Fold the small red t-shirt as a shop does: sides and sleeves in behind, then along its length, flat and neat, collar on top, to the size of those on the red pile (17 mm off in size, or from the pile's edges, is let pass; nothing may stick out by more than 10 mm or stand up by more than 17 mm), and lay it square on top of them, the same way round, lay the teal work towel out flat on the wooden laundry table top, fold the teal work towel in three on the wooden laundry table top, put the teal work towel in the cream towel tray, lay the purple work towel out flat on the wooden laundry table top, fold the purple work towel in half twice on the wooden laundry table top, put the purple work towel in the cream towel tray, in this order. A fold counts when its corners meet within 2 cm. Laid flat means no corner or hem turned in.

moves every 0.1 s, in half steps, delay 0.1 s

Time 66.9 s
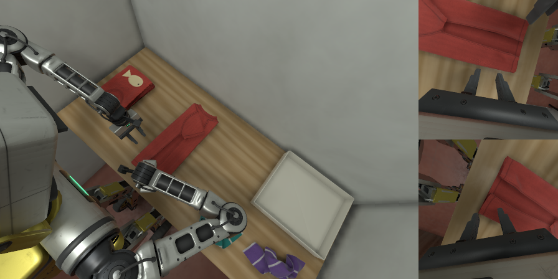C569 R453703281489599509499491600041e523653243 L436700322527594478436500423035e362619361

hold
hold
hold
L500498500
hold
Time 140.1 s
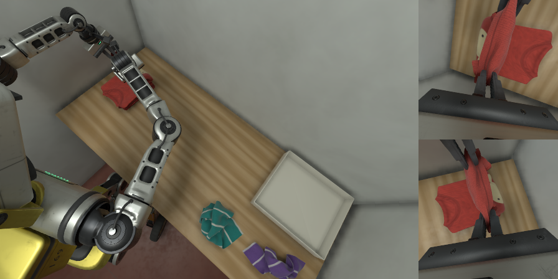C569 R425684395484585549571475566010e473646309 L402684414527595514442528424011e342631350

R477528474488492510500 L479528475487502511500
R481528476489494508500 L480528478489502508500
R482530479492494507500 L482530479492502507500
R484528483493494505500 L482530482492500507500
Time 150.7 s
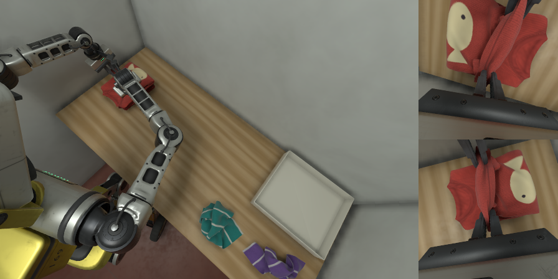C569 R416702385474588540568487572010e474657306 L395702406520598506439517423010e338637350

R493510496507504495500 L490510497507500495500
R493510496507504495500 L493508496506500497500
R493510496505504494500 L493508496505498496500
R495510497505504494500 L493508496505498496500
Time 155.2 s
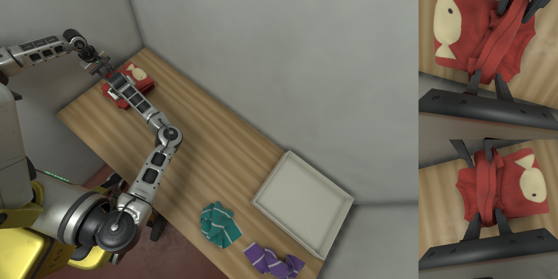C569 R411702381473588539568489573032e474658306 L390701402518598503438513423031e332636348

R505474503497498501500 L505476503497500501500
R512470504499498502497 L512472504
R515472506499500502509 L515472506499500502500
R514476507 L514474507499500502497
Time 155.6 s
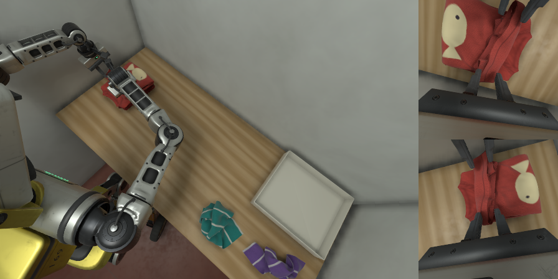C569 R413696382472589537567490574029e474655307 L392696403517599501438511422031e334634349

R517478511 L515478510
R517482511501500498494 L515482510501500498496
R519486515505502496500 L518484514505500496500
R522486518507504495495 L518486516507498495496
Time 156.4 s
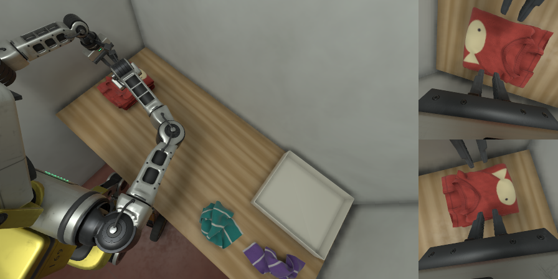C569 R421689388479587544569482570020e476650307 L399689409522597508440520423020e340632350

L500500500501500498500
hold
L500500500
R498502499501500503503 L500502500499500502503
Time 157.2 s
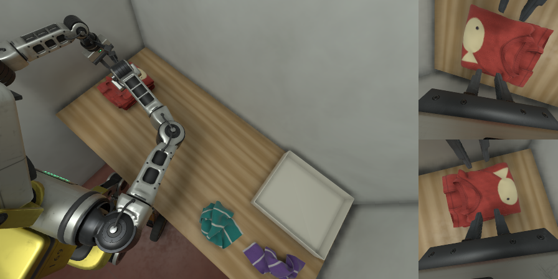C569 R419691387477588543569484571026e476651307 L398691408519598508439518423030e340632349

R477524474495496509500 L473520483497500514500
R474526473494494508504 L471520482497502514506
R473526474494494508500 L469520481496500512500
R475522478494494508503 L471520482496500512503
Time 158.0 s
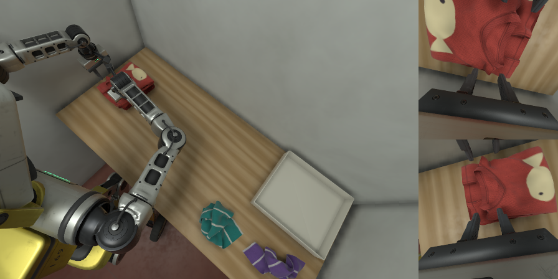C569 R410700377466588534565496576038e476658305 L387698402503600503437504423045e336632349

hold
R502500501
hold
R502506501 L501506498
R502510501 L501514498
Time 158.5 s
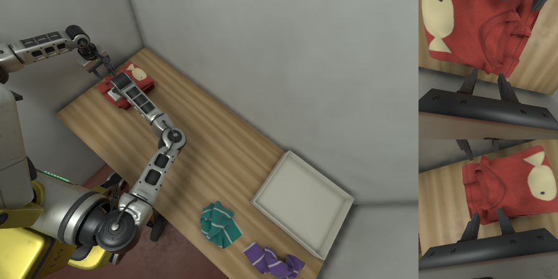C569 R409700377465587534565497576038e476659305 L387698401502600503437504423045e336632349

R502516501 L499520497
R502518501 L501522498
R502520501 L501524498
R502520501 L501524498
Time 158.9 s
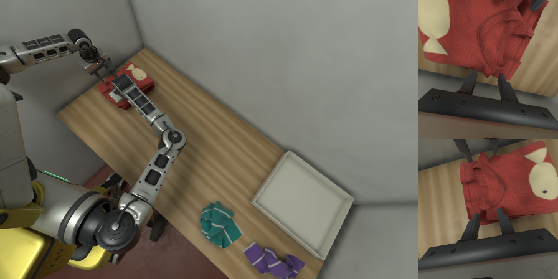C569 R410703377465587534565497576038e476660305 L387702401502600503437503423045e336633349

R500518500 L499522497
R502514501 L499516497
hold
R501502498500500500497 L500504500500500500497
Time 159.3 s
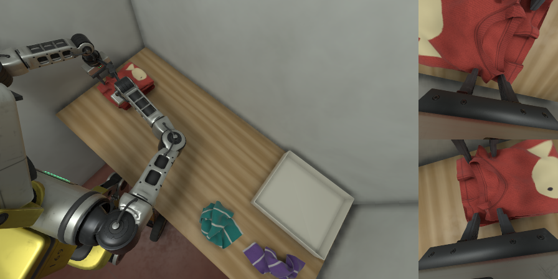C569 R410707377465587534565497576038e476662304 L387707400502600503437504423045e336636349

L499502497
R499502497500500500496 L499500497500500500496
L498498499
R496500498500500500496 L497500496500500500496
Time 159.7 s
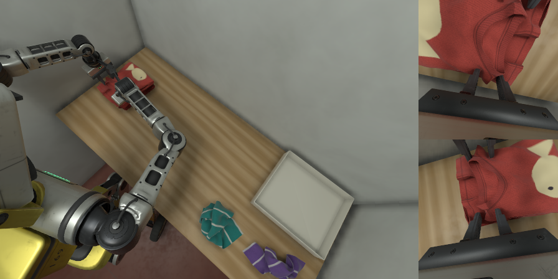C569 R410707377465587534565497576031e476662304 L387707400502600503437504423038e335636349

L497500496
R497500496500500500496 L496500498500500500496
L496500498
R499500497500500500496 L497500496500500500496
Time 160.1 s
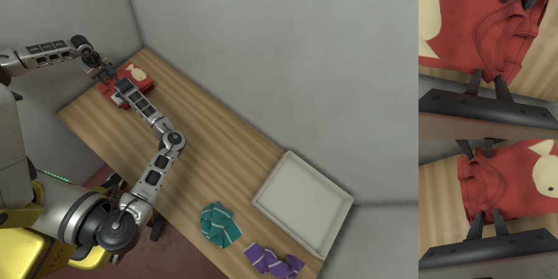C569 R410707377465587534565497576024e476662304 L386707400502600503437504423030e334636349

R496500498
R496500498500500500496 L499500497500500500496
R497500496 L497500496
R497500496500500500496 L496500498500500500496
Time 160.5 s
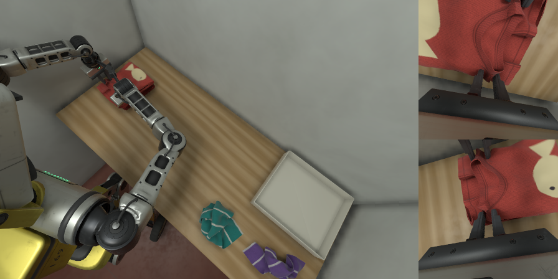C569 R409707376465587534565497576016e476662304 L386707399502600503437504423022e334635349

L496500498
R498502499500500500497 L499500497500500500496
L499500497
R498500499500500500497 L500500500500500500496
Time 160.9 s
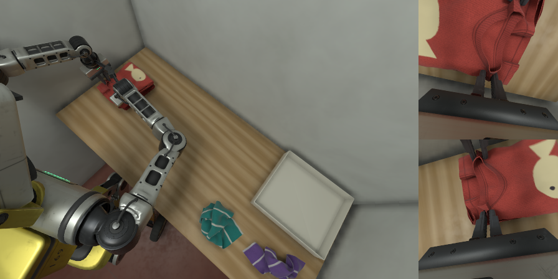C569 R409707376465587534565496576008e477662304 L385707398502600503437504423014e333635349

L500500500
L500500500500500500497
hold
R500500500500500500497 L500500500500500500497
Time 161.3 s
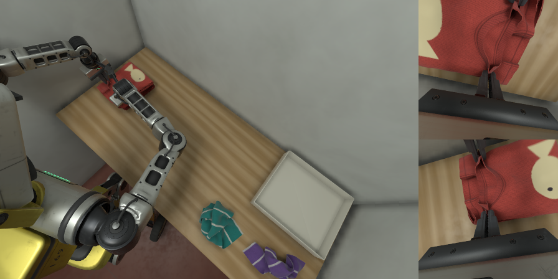C569 R409707376465587534565496576004e476662304 L385707398502600503437504423005e333635349

hold
hold
R500500500498500499506
hold
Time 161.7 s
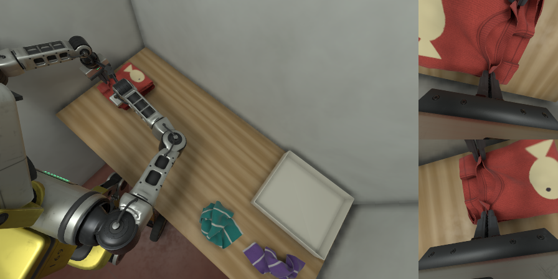C569 R409707376465587534565496576003e476662304 L385707398502600503437504423003e333635349

L500500500500500500506
hold
hold
hold
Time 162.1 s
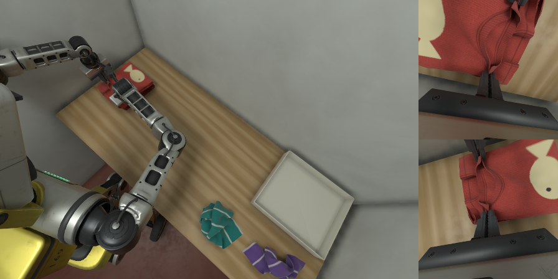C569 R409707376465588533565497576003e476662304 L385707398502600503437504423003e333635349

hold
R500498500 L498498499
R500494500 L499494497
R501492498 L499490497497500501500
R499492497 L496490498
R496492498 L496492498496500503500
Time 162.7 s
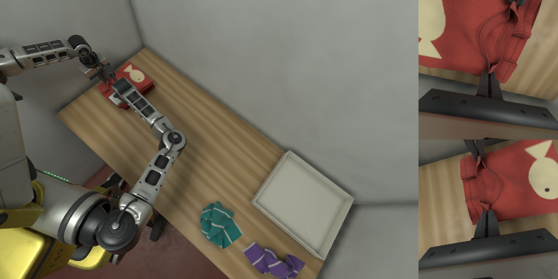C569 R409706375465588533565497576003e476662304 L385706398502600502437503423003e332635349

R496492498 L496494495
R496494495 L495496493496500503500
R497496494 L491498491495500504500
R495498493 L491500491495500504500
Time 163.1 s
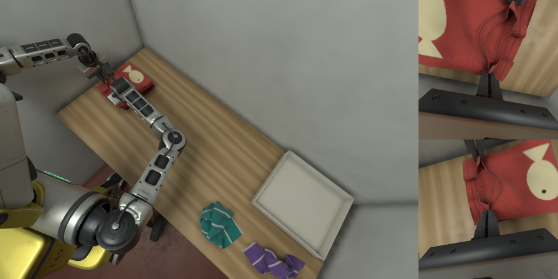C569 R408705375465588533565497576003e477661304 L384705397500600500437500423003e332634348

R496498491 L491500491495500504500
R494498490 L489500492495500504500
R493500492 L489500492494500503500
R493500492 L490500493494500503500
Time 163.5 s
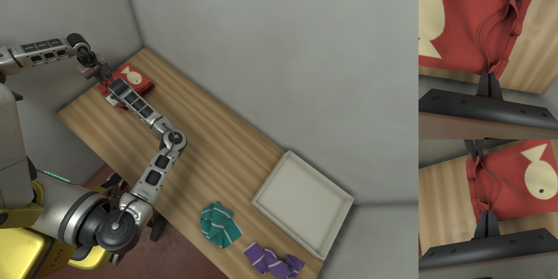C569 R407704373465588534565497576003e477661304 L382704395497600497437496423003e332634348

R495500493 L494500495495500504500
R497500496 L497500496
hold
hold
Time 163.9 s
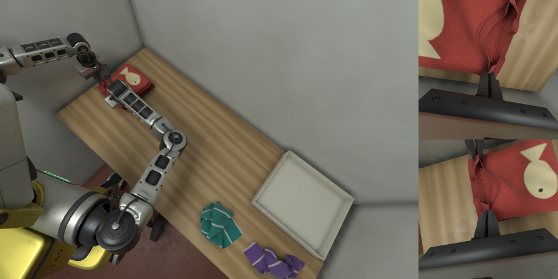C569 R406704372465588533565497576003e477661304 L380704394495600493437492423003e333634349

R498502499 L497502496499500502500
R497502496502500501500 L496504495
R497504494 L496504495497500501500
R497506494 L495504493496500503500
R494506495501500498500 L497504494
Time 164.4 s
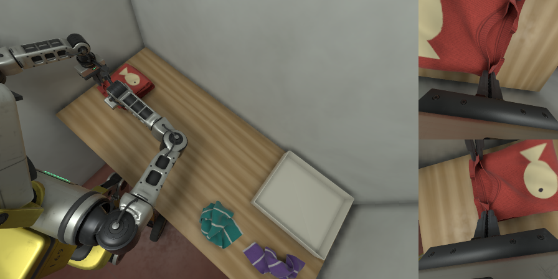C569 R405705371465587534565496576003e477662304 L380705393494600492437490423003e332634348

R496504495 L496504495
L496502498497500501500
R500502500500502500500
R500502500
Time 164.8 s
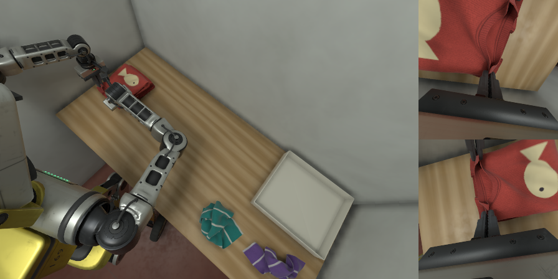C569 R404705370466587535565495576003e477662304 L379706392493599491437489423003e332634348

hold
R500500500500500500510 L500500500500500500510
R498500499500500500505 L499500497500500500505
R499502497500500500507 L497502496
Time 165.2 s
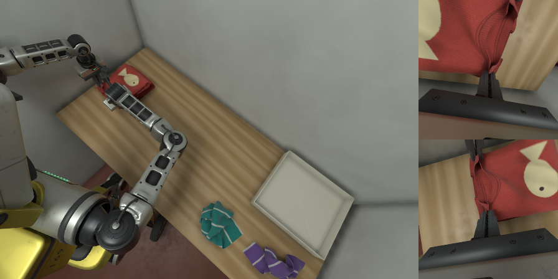C569 R404706370466587535566495575006e477662304 L379706392492599490437488423013e333634349

R497502496 L497502496499500502506
R497500496500500500506 L497500496499500502512
R496500495 L497500496499500502500
R496500495500500500506 L495500497497500501506
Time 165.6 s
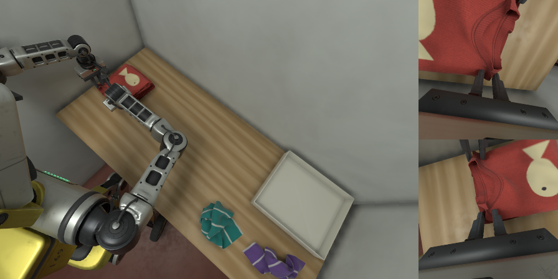C569 R404706369466587535566495575019e477662303 L378706391492599490437487423019e332634348

R494500495 L496500495496500503500
R495500493497498501503 L497500494496500503503
R497500494 L497498494496500503500
R497498496
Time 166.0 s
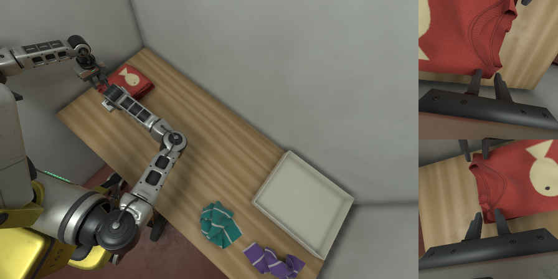C569 R403706368466587534565496576028e477662303 L377706390490599488438484424028e332634348

R498494499 L498496499
R500490500 L498492499
R500486500 L500486500
R501482503 L502482501
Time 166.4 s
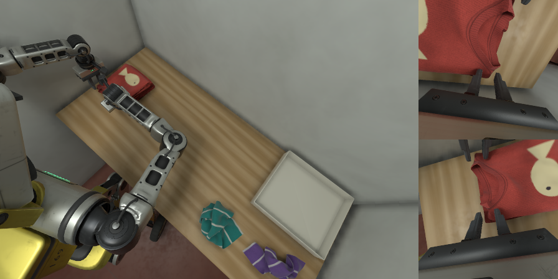C569 R403705368465588534565497576028e477662304 L377705390489599487438483424028e332634348

R501480503 L502480501
R503478504 L503478504
R508476506 L507474508503500499500
R516472513500500500495 L516472513506502497495
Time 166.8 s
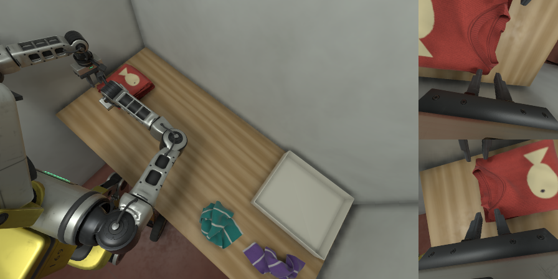C569 R403701368465588534565496576028e477660304 L377701390490599487438483424028e332632348

R521470520503502499500 L523470517508500493500
R526470523 L527468521509500491500
R528472524503502499497 L530470525512500490497
R529474527504502497494 L529476527512500490494
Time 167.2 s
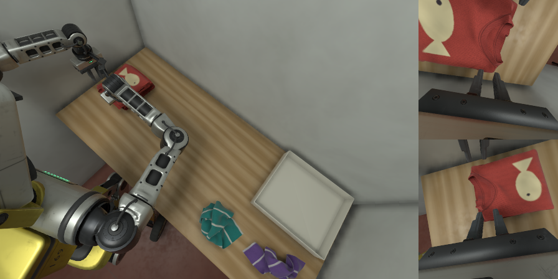C569 R407694372466587535566495575023e479656305 L382694394494600492437490423023e333630348

R528480528502502496500 L529478527512500490500
R530482529505502496496 L533480528512500490496
R532482530506504497500 L533482531513500489500
R535484532507506495496 L534486534515500490496
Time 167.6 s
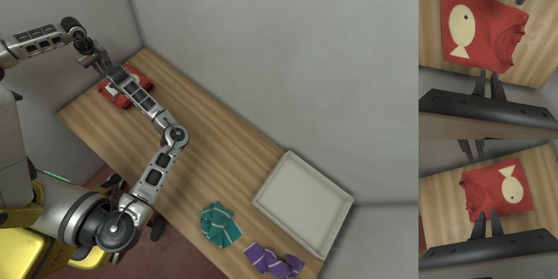C569 R413689378469587538566492574013e479653305 L388689400501600501436502423013e336628349

R536486535507506495500 L538488536515500488500
R534490534507504495500 L538490536515500488500e520494501
R521494520505502496500 L523494521
R505498507 L508496506504500497500
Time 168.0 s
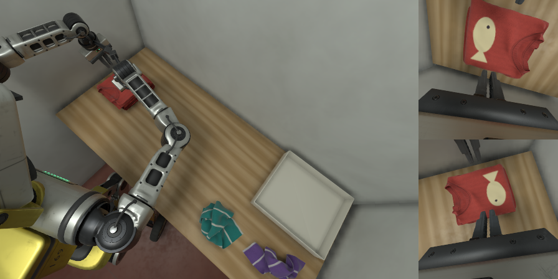C569 R421686385473586543569486571007e480650306 L396686407510599512437516424008e340628349

hold
R500500500
hold
hold
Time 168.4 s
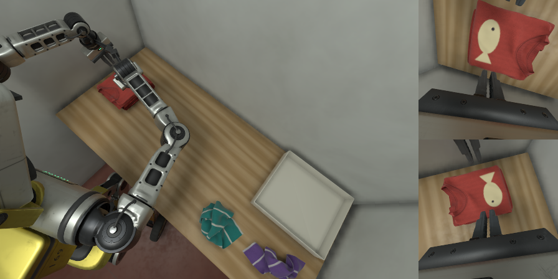C569 R422686386474586544569485571007e480650306 L397686408511598514438518424008e341627349

hold
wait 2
R505504507501502498500 L505506507502500496500
R510508516505504496503 L510510516505500491503
R510514523508506493503 L514516521506500489503
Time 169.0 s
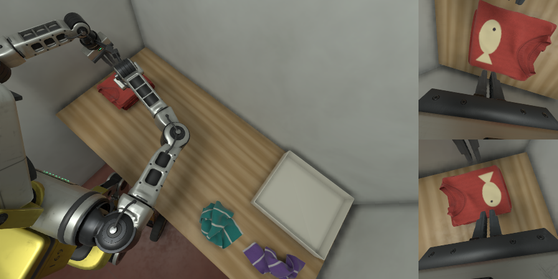C569 R423687387475586545569483570007e480650306 L398687409513598515438519424008e341628349

R510518528509506491491 L517518523508500489493
R514522530509506491500 L521522525509500487500
R513524532509508491500 L520526526509500487500
R515530531510508489500 L518532525507500486500
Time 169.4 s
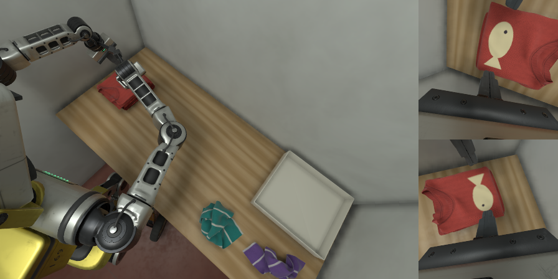C569 R425691393483584551571475565000e477651307 L402691414522596520440529425000e342631350

R514532530510508489500 L519532524509498487500
R515532528510508489500 L518534521509498487500
R513532527507506490500 L518536518509500487500
R509532521506504492500 L510536515507500490500
